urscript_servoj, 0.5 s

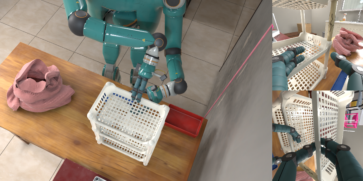R joints 119 7 -82 76 54 -100 109, 530 143 324, 74 -21 -63, 61 -18 77, 0, tips 0 -8 143, 12 6 146, -12 6 146. L joints 26 9 15 106 -100 77 -150, 502 113 206, 43 -89 -14, -90 -43 -3, 60, tips 0 39 145, 12 -38 147, -12 -39 147. Torso joints 455. Base. Camera 975 179 1222, -47 -4 -88, -15 99 3
servoj([2.0834, 0.1168, -1.4229, 1.3339, 0.9460, -1.7389, 1.8962]) # right
rq_move(255) # right
set_thumb([0.000, -0.008, 0.143]) # right
set_index([0.012, 0.006, 0.146]) # right
set_middle([-0.012, 0.006, 0.146]) # right
servoj([0.4560, 0.1598, 0.2690, 1.8535, -1.7533, 1.3394, -2.6198]) # left
rq_move(133) # left
set_thumb([0.000, 0.039, 0.145]) # left
set_index([0.012, -0.038, 0.147]) # left
set_middle([-0.012, -0.039, 0.147]) # left
set_torso([0.455])
set_base([0.000, 0.000, 0.0000])

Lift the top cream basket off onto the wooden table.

servoj([2.1077, 0.1107, -1.4163, 1.3265, 0.9362, -1.7642, 1.8888]) # right
rq_move(254) # right
set_thumb([0.000, 0.022, 0.123]) # right
set_index([0.012, -0.020, 0.130]) # right
set_middle([-0.012, -0.020, 0.130]) # right
servoj([0.4441, 0.1527, 0.2688, 1.8173, -1.7417, 1.3358, -2.6459]) # left
set_index([0.012, -0.038, 0.146]) # left
set_middle([-0.012, -0.037, 0.147]) # left
